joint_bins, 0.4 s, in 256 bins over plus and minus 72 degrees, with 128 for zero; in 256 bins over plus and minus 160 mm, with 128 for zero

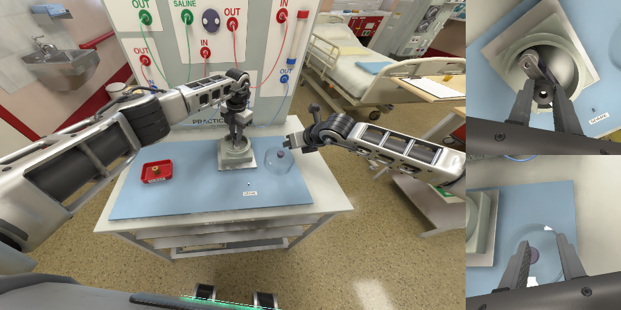R joints 63 46 -78 100 -132 55 40, 556 -162 129, 57 22 -79, 36 -93 0, 34. L joints 78 1 -80 39 -105 87 1, 581 47 127, 0 0 -100, -59 -81 0, 24. Torso joints 463. Base. Head 6 48. Camera 117 8 534, 66 7 -75, 11 -99 0

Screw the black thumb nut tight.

128 128 128 128 128 128 128 78 129 128 124 128 132 126 43 0 128 128 128 128 128 128
